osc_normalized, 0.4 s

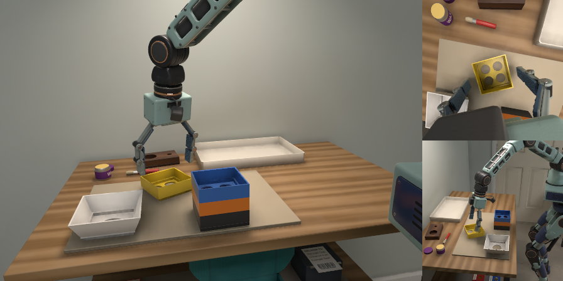R 479 507 79, 16 11 -98, 59 -81 1, 122. Camera -262 383 345, 96 1 -27, 0 -100 -3

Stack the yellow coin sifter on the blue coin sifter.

[0.001, 0.007, -0.225, 0.000, 0.000, 0.000, -0.76]
